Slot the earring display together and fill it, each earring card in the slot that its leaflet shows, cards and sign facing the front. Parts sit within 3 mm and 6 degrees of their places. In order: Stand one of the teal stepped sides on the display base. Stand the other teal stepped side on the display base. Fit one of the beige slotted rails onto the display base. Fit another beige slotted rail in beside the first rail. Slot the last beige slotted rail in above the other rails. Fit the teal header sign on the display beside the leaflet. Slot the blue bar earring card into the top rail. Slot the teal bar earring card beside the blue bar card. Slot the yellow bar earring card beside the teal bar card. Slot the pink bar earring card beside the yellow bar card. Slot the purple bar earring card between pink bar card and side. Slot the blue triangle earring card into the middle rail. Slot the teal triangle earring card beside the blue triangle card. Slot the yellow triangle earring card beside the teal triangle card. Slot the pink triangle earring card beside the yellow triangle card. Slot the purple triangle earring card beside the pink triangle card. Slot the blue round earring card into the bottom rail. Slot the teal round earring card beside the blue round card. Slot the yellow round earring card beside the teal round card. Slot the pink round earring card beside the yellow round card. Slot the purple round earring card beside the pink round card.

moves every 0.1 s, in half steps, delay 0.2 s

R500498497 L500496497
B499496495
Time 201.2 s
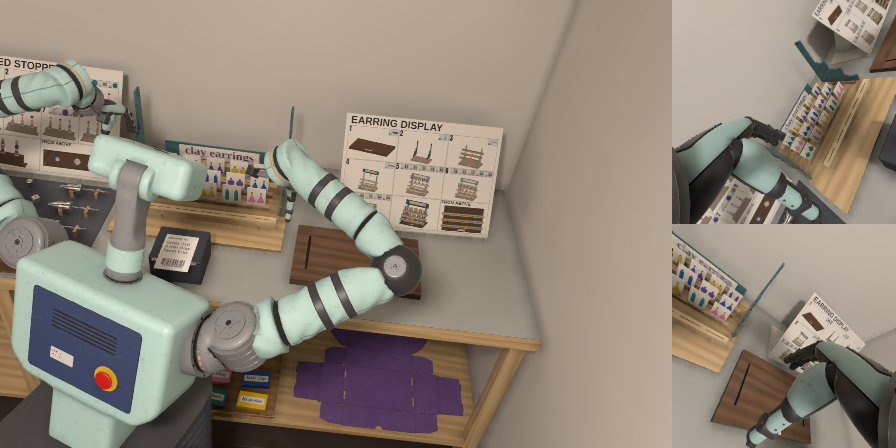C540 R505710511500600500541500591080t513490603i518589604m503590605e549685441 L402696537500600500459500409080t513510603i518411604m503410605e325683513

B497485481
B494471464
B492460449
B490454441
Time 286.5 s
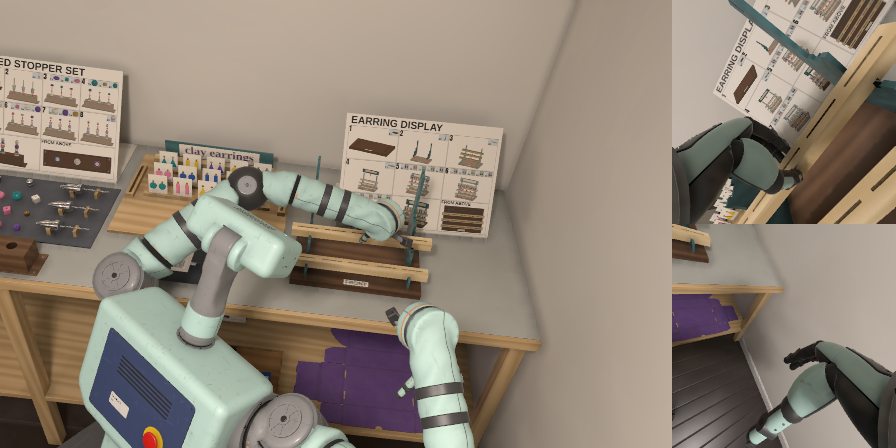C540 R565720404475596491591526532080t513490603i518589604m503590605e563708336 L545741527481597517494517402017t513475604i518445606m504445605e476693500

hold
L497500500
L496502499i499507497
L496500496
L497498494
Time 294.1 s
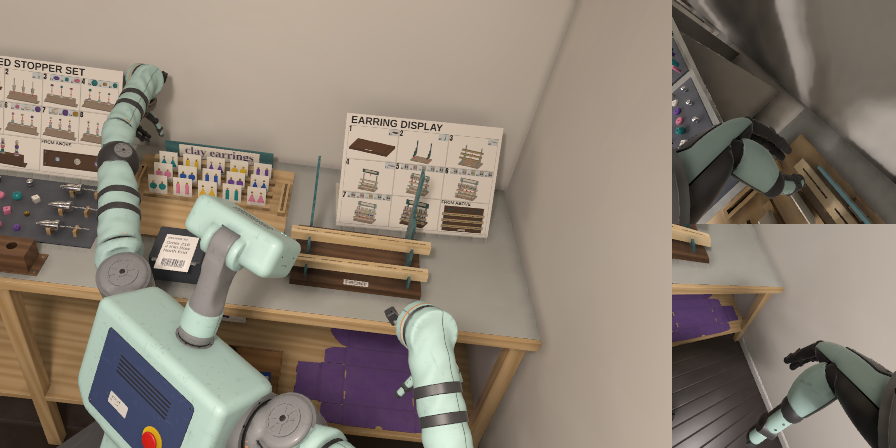C540 R565720404475597491591526532080t513490603i518589604m503590605e563708336 L401743614546588513588455487029t512481605i517440605m503439606e403707531

L506528494
L504546493
L501556493
L501550496
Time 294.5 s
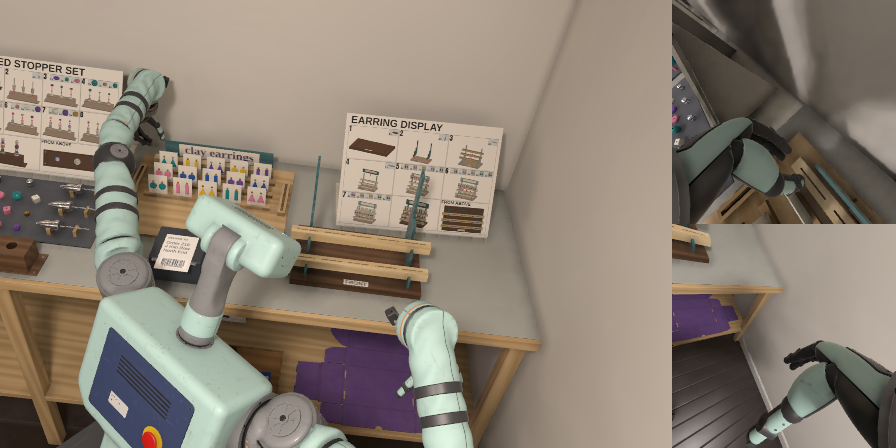C540 R565720404475597491591526532080t513490603i518589604m503590605e563708336 L402751614546588513589455487029t512481605i517440605m503439606e398708530

L507532496
L517514494
L525502494e514494503
L540496494i501500500
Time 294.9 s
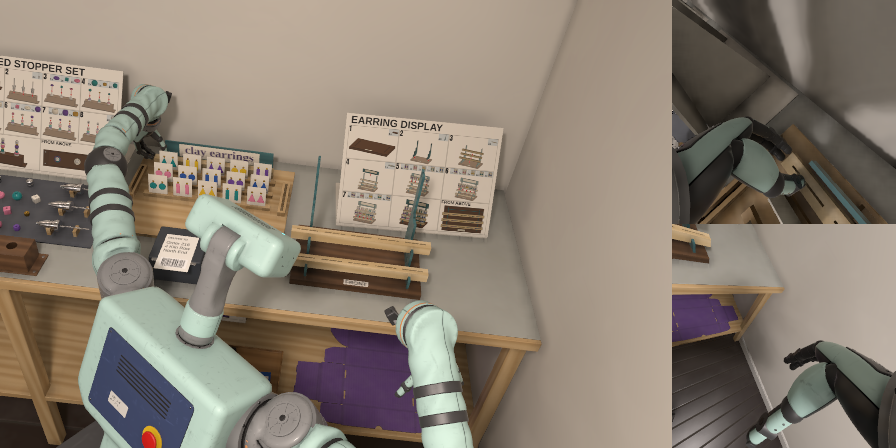C540 R565720405475597491591526532080t513490603i518589604m503590605e563708336 L404758613546588513588455487029t512481605i517440605m503439606e396710529

L554494494
L561498493
L565496492
L565496492
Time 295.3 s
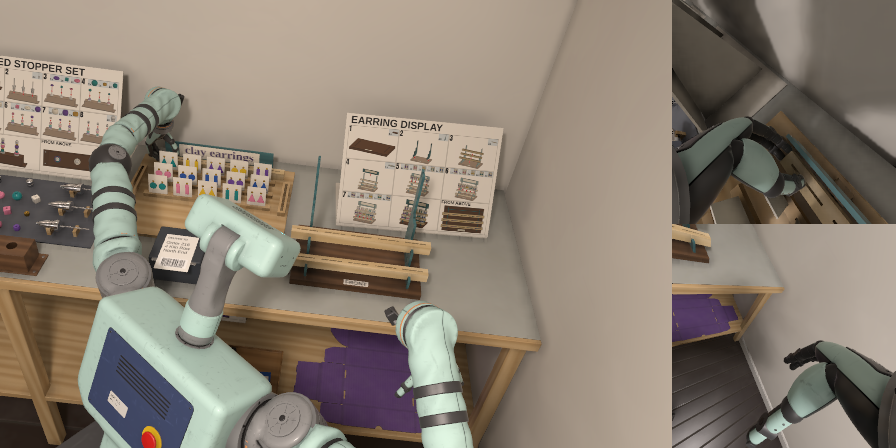C540 R565720405475597491591526532080t513490603i518589604m503590605e563708336 L415758613546588513589455487029t512481605i518439605m503439606e399708530

L564496493
L564496493i499500500
L566496493
L566496493
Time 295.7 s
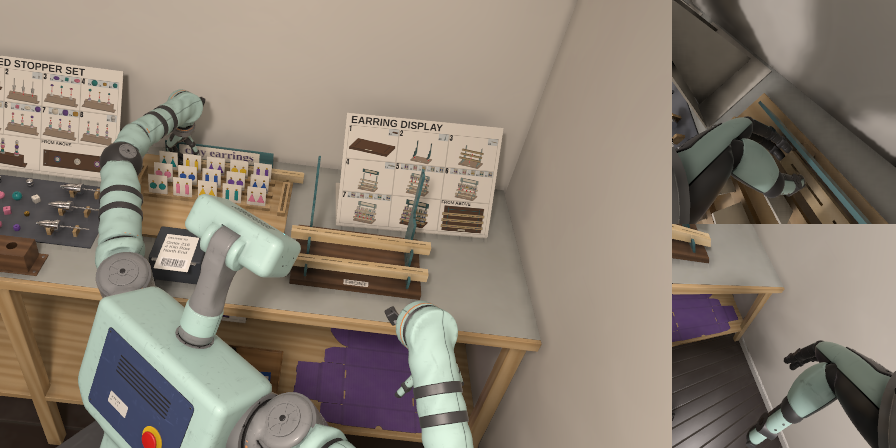C540 R565720405475597491591526532080t513490603i518589604m503590605e563708336 L431758612546588513589455487029t512482605i518439605m503439606e405707532

L564496493
L561496493
L555496493
L545498494
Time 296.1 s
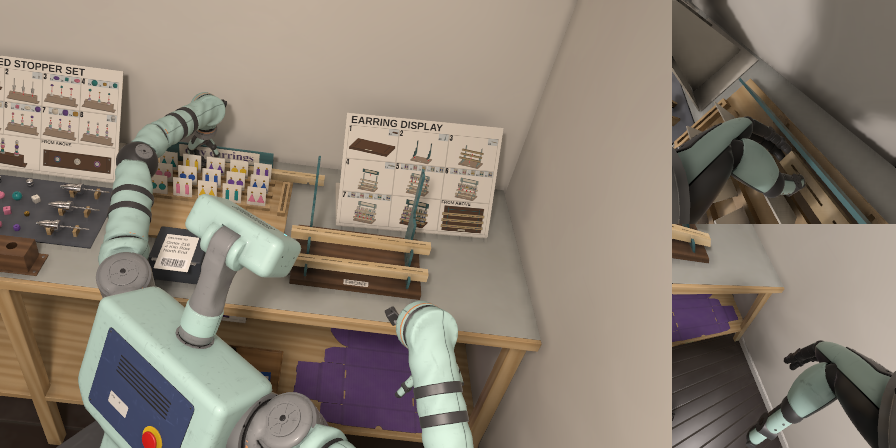C540 R565720404475597491591526532080t513490603i518589604m503590605e563708336 L444758611546588513589455487029t512482605i517439605m503439606e414707533

L533498496
L518496496
L507496496
hold
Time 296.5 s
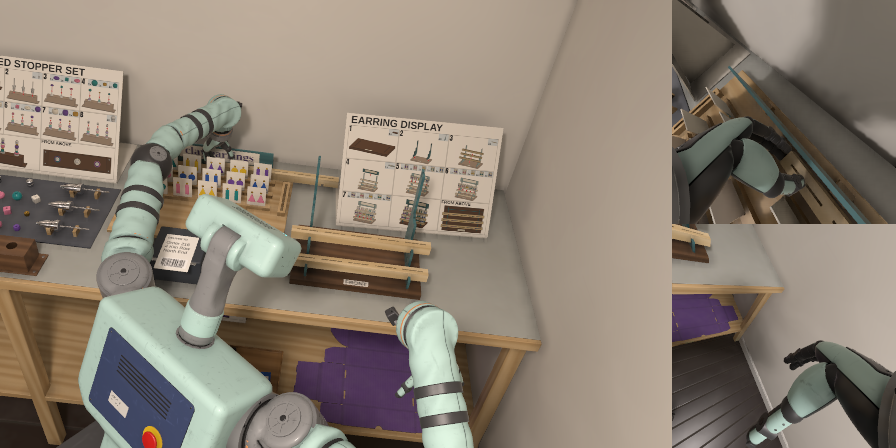C540 R565720404475597491591526532080t513490603i518589604m503590605e563708336 L452758611546588513589455487029t512482605i517439605m503439606e420708534

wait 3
L499496496
hold
hold
L496476496
L494454497
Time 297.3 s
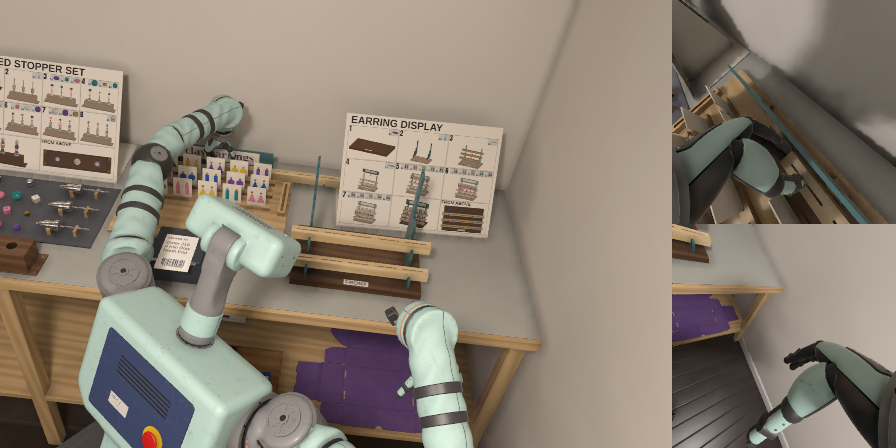C540 R565720404475597491591526532080t513490603i518589604m503590605e563708336 L452758611546588513588455487029t512482605i517439605m503439606e420708534

L496444496
L500442494
L509444492501508504500
L518448487504518507500e523478492
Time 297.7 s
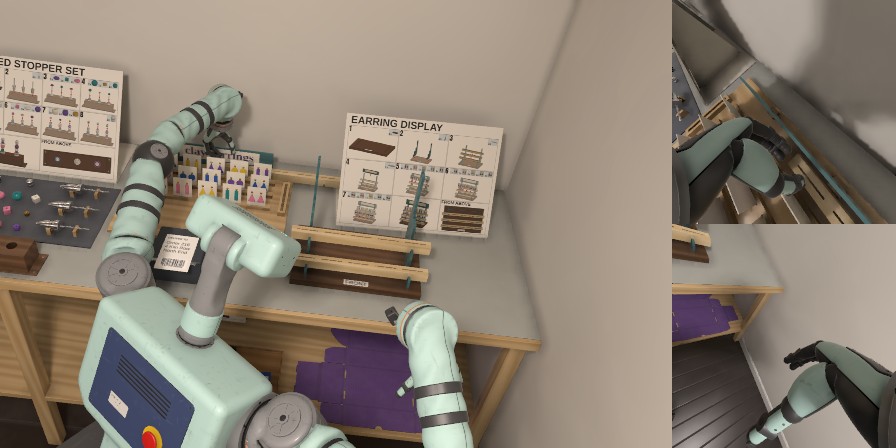C540 R565720404475597491591526532080t513490603i518589604m503590605e563708336 L451747611546588513588455487029t512482605i517439605m503439606e422705533

L523456483506526508500
L524462479507530510500
L527470476507532513500
L531474475507534513500
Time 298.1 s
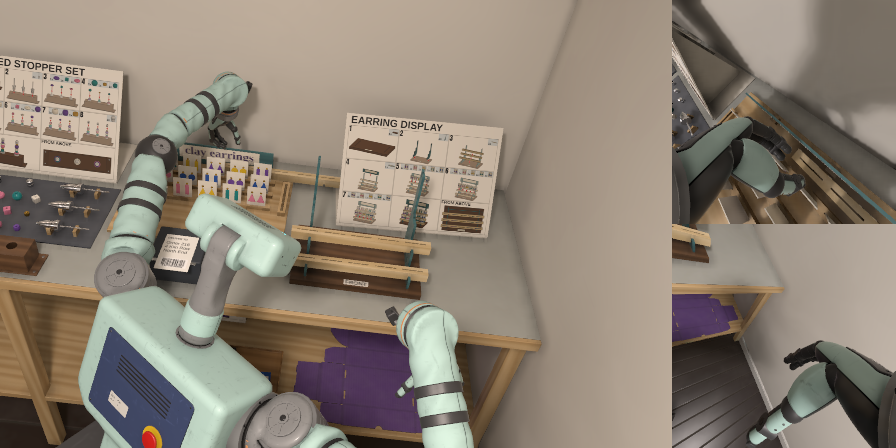C540 R565720404475596491591526532080t513490603i518589604m503590605e563708335 L457737607542591508587463467029t512482605i517439605m503439606e422699531

L534478475506534511500
L535480473506532511500
L537484475507532510500
L538488476507534510500
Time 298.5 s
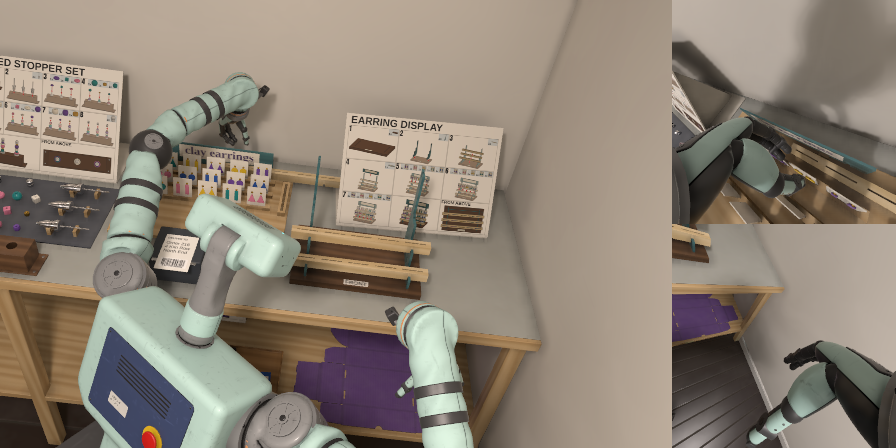C540 R565720404475596491591526532080t513490603i518589604m503590605e563708336 L464733602535594503580472446029t512482605i517439605m503439606e421696529

L538494476506534511500
L540498477506532511500
L541504482507532510500
L542510486507534510500e521498499
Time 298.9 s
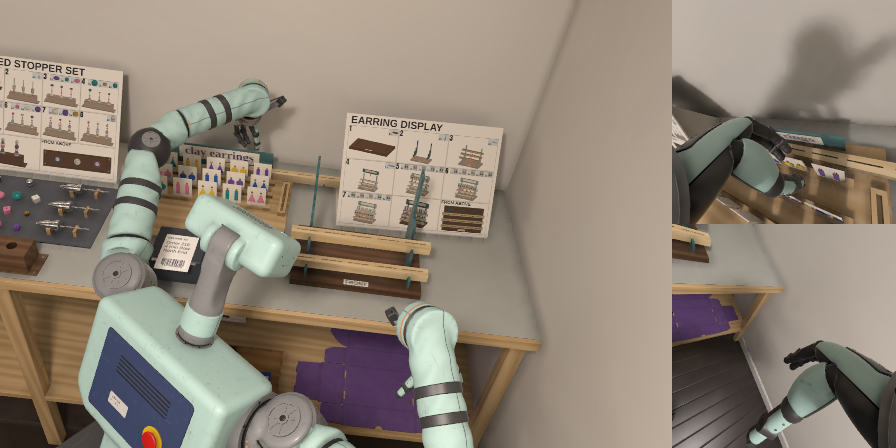C540 R565720404475596491591526532080t513490603i518589604m503590605e563708336 L473732598527596500565482426029t512482605i517439605m503439606e421694528

L541514490507534513500e524506501
L538518496506532511500e525514506
L534524503507532510500
L530528507507534510500
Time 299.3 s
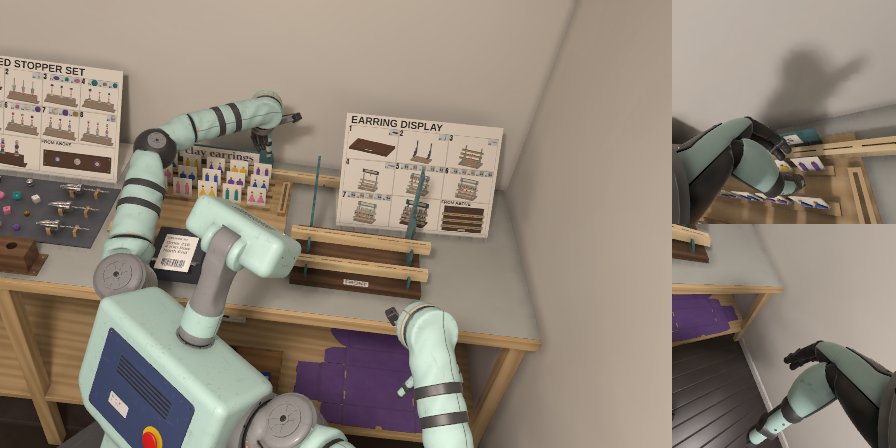C540 R565720404475597491591526532080t513490603i518589604m503590605e563708336 L482736596517598499546491411029t512482605i517439605m503439606e425695529

L527530513507534510500
L523532517507532510500
L517532520508532511500
L514532523508534511500
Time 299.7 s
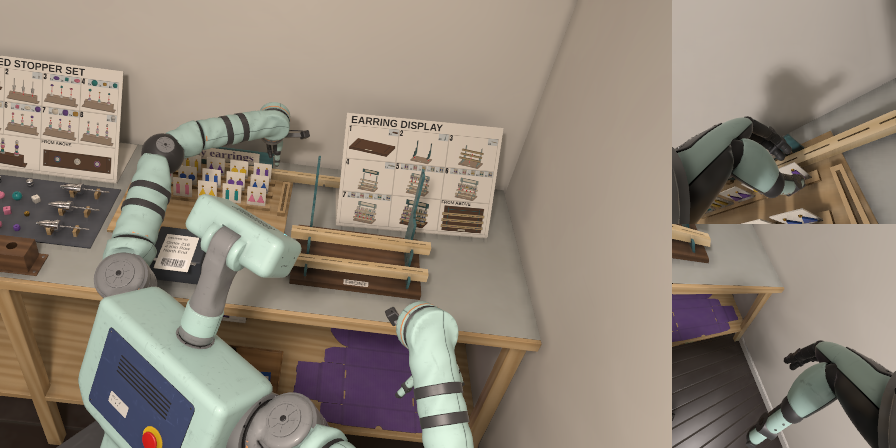C540 R565720404475597491591526532080t513490603i518589604m503590605e563708336 L488743599509600501522499402029t512482605i517439605m503439606e428700531

L511532523507532510500
L510530524506526508500
L507528527504516504500
L504526524501508501500
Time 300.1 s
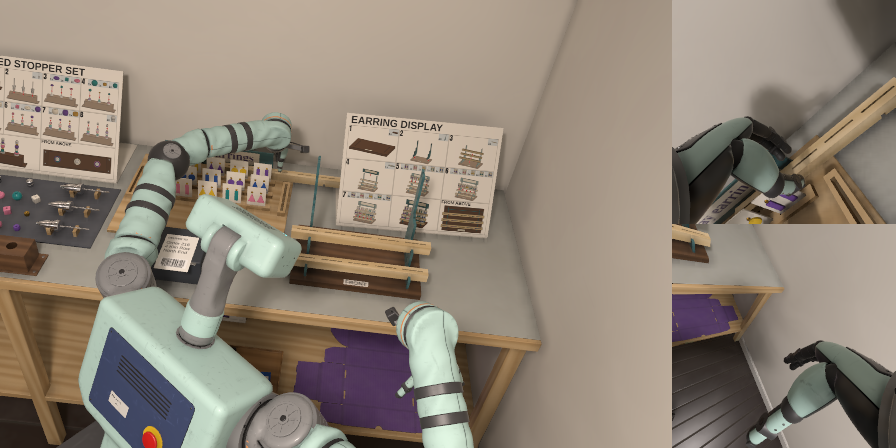C540 R565720404475597491591526532080t513490603i518589604m503590605e563708336 L491751605501600504498504400029t512482605i517439605m503439606e431705532

L501516513
hold
L497496497503500500500
hold
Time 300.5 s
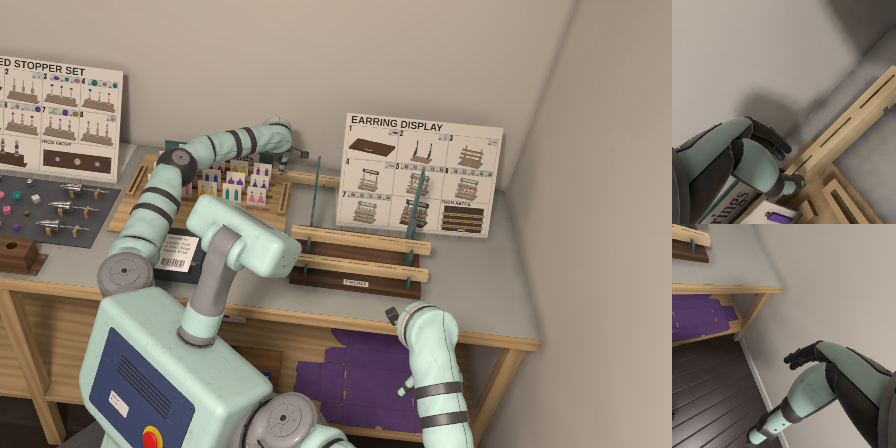C540 R565720404475596491591526532080t513490603i518589604m503590605e563708336 L492755608500600505495505400029t512482605i517439605m503439606e433709533

hold
L499508499499500499500
L499520499
L499524499
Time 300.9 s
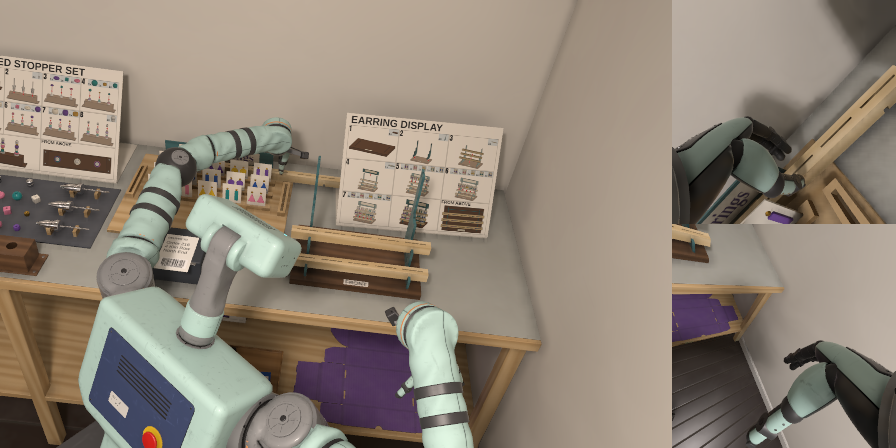C540 R565720404475596491591526532080t513490603i518589604m503590605e563708336 L492756608500600505494505400029t512482605i517439605m503439606e433709533

L497520497
L497510497
hold
hold
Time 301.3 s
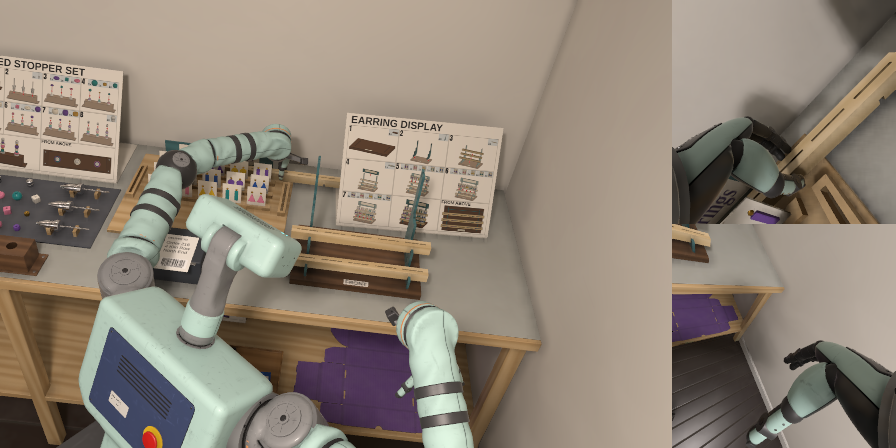C540 R565720404475596491591526532080t513490603i518589604m503590605e563708336 L492761608500600505494505400029t512482605i517439605m503439606e433711534

hold
Lt501495500i500505500m500506500
hold
Lt500495500i500505500m500506500
Lt500496500i500505500m500506500
Lt500501500i500505500m500501500
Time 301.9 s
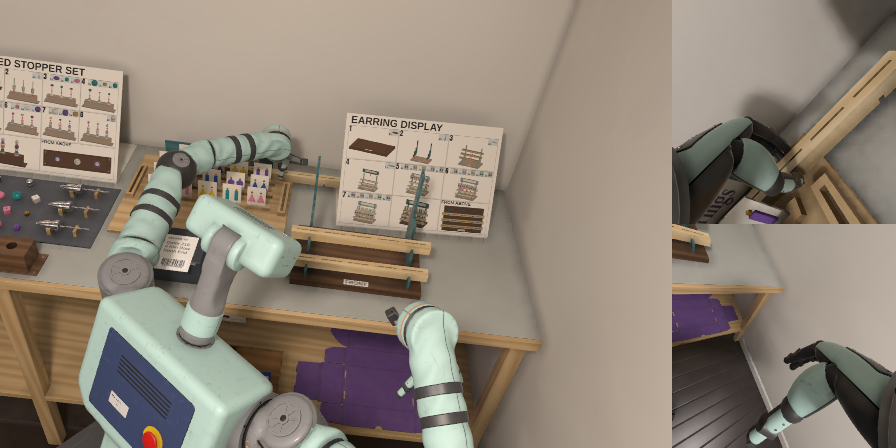C540 R565720404475596491591526532080t513490603i518589604m503590605e563708336 L492761608500600505494505400021t513478605i517443605m503444606e433711534

Lt500498499i500501500m500502499
Lt501493498i500502499m500503498
Lt501488497i500504498m500504498
L497488497t501488497i500506498
L497474497
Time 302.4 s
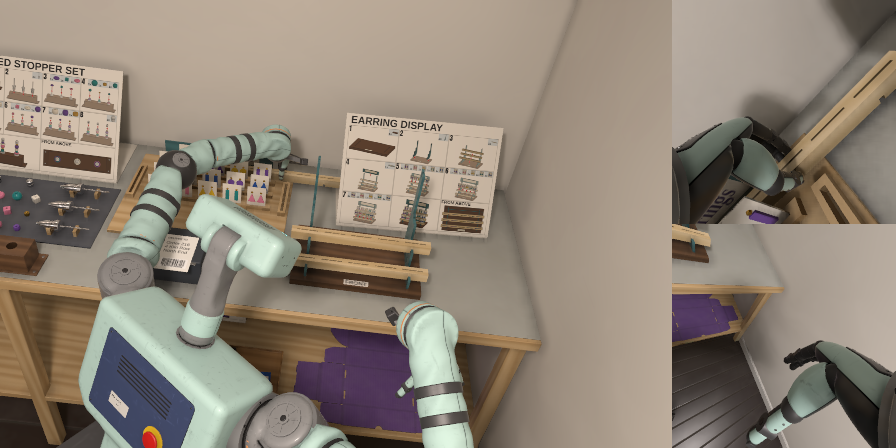C540 R565720404475596491591526532080t513490603i518589604m503590605e563708336 L492761608500600505494505400018t513477604i517446605m503446605e433711534

L499462499m500504498
L499454499
L499462496
L497480497
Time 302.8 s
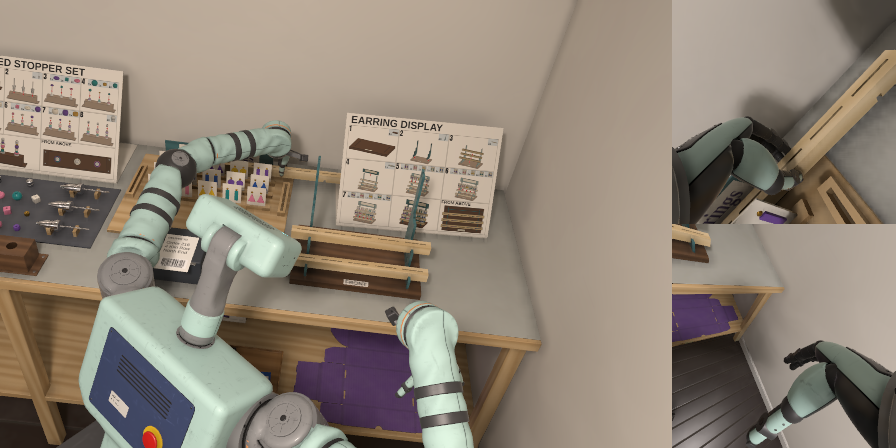C540 R565720404475596491591526532080t513490603i518589604m503590605e563708336 L492754609500600505494505400017t513476604i517446605m503446605e433709533

hold
hold
hold
L496474496e508490494
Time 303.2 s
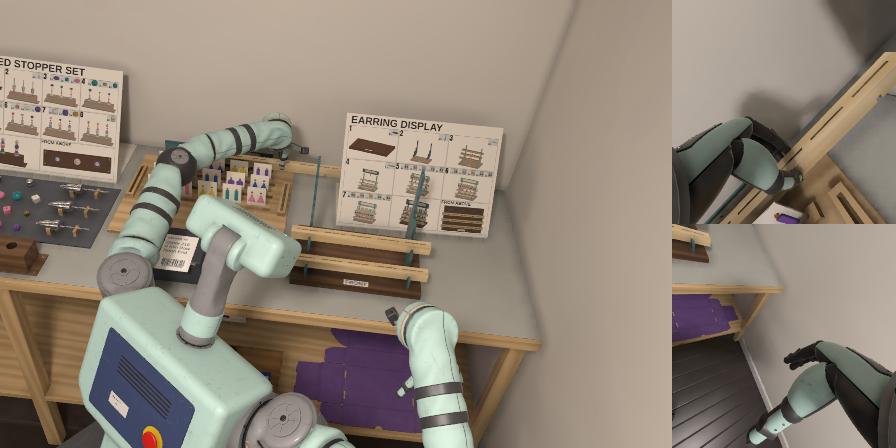C540 R565720404475596491591526532080t513490603i518589604m503590605e563708336 L492752609500600505494505400017t513476604i517446605m503446605e433708533

L490454496
L480444494
L472446491
L467448487
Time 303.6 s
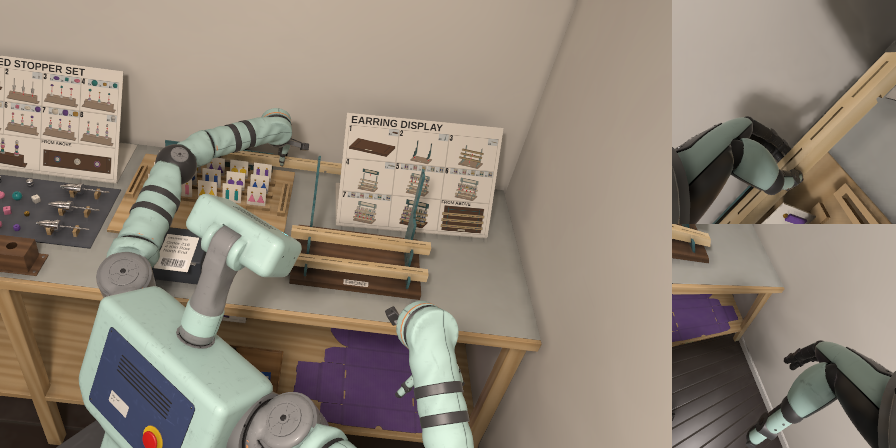C540 R565720404475596491591526532080t513490603i518589604m503590605e563708336 L491746608500600505494505400017t513476604i517446605m503446605e432704532

L466448483
L469448474
L472450469
L477450466
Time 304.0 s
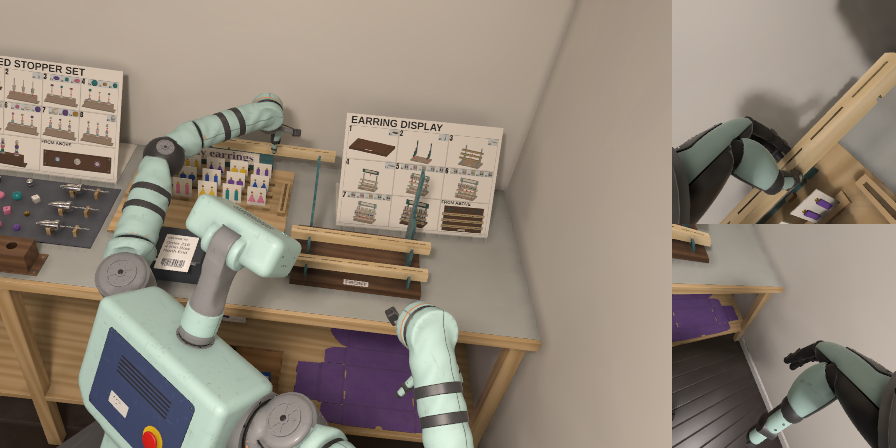C540 R565720404475596491591526532080t513490603i518589604m503590605e563708336 L484735605501600505494505400017t513476604i517446605m503446605e424699531

L483450463
L487452462e489474489
L492450460
L496442453
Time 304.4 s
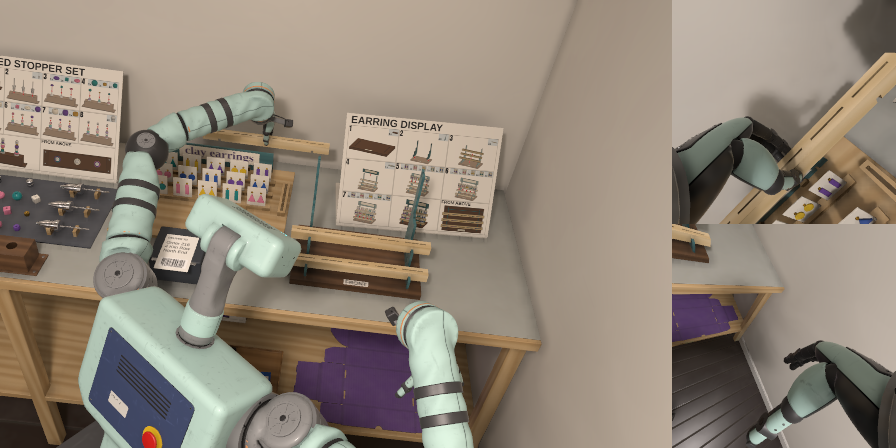C540 R565720404475596491591526532080t513490603i518589604m503590605e563708336 L480724597500600506494506400017t513476604i517446605m503446605e417694528

L499434445
L503428435500500500500
L509422426
L513422422503500500500
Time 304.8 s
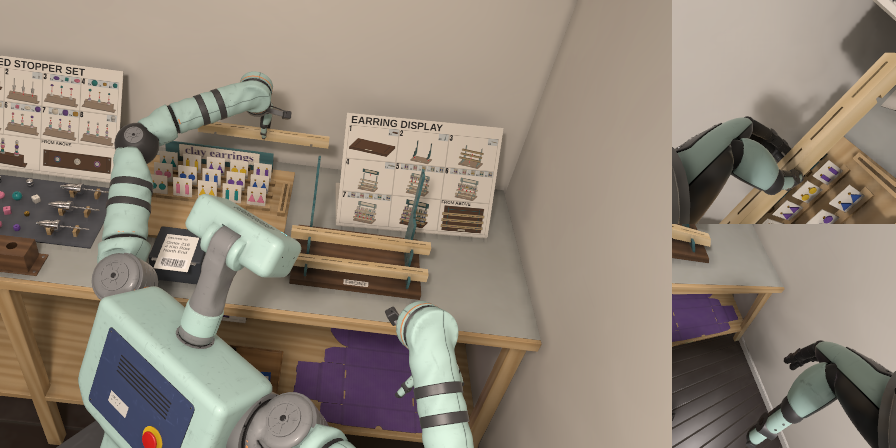C540 R565720404475596491591526532080t513490603i518589604m503590605e563708336 L479712587501600506494506400017t513476604i517446605m503446605e414688525

L517426421e514478486
L523432418t499489497i500507498m501504499e524484490
L530440417501502501500e534482489
L541450414503502500500e540476483
